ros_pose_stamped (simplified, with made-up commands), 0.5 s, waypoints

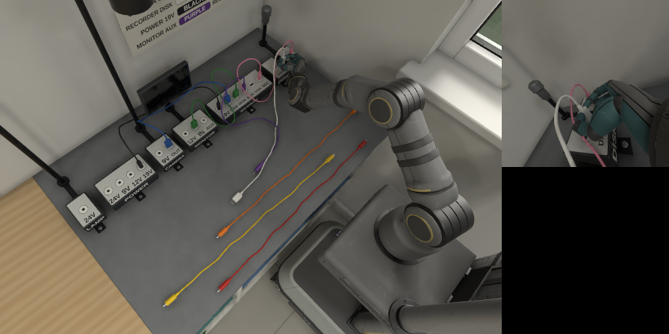R 683 -197 877, 97 -3 -25, -6 -99 -10, 6, tips 15 26 91, 15 50 92, 6 38 53. Base. Camera 213 452 1655, 29 -34 -90, -69 -72 5
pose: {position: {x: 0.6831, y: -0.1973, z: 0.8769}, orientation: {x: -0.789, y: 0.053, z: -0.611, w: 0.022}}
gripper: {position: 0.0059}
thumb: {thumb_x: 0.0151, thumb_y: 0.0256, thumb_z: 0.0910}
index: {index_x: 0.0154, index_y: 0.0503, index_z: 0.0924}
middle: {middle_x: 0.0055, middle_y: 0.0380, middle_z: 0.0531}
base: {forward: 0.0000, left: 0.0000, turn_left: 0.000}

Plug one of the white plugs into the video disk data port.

pose: {position: {x: 0.7016, y: -0.1812, z: 0.8652}, orientation: {x: -0.786, y: 0.031, z: -0.617, w: 0.031}}
gripper: {position: 0.0000}
thumb: {thumb_x: 0.0180, thumb_y: 0.0493, thumb_z: 0.0757}
index: {index_x: 0.0199, index_y: 0.0288, index_z: 0.0760}
middle: {middle_x: 0.0055, middle_y: 0.0375, middle_z: 0.0535}
